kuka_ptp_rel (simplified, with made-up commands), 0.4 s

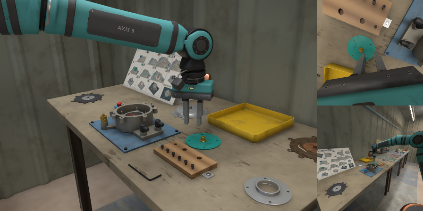R joints 23 19 87 0 75 -49, 764 -298 63, -1 1 -100, -44 90 1, 26. Base. Camera 194 -791 383, 62 70 -34, 74 -68 -5

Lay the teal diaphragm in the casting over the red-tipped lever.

PTP_REL {A1 0.79, A2 1.04, A3 -0.21, A4 0.03, A5 -0.99, A6 2.82}
